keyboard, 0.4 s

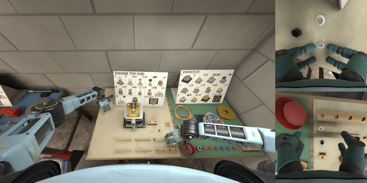R 250 672 130, 0 100 0, -100 0 -10, 100, tips 19 -58 131, 19 58 131, -19 58 131, -19 -58 131. L -280 731 399, 0 100 0, 50 0 -86, 24, tips 19 20 108, 19 -20 109, -19 -20 108, -19 20 108. Base. Head 0 52. Camera 1527, 0 78 62, 100 0 0

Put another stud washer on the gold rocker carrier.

L> x11 thumb 0 -7 0 index 0 7 0 middle 0 7 0 ring 0 -7 0
